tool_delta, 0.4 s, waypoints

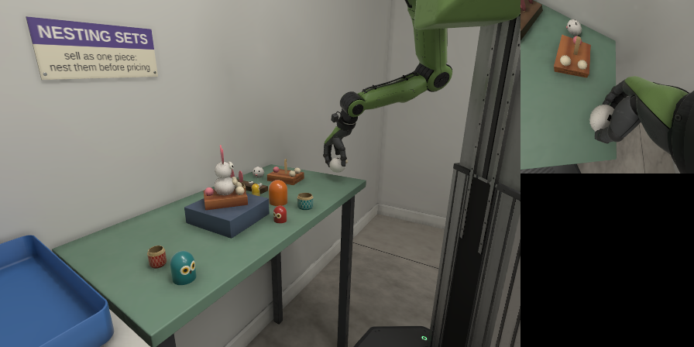R 267 306 1081, 12 97 -20, -45 23 86, 49, tips 15 11 125, 24 75 126, 6 75 125, -11 43 56. Base. Camera 376, -1 29 96, 100 5 0

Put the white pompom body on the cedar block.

R559545460498514548485t501523497i499488498m500488497r500500500 B500500500
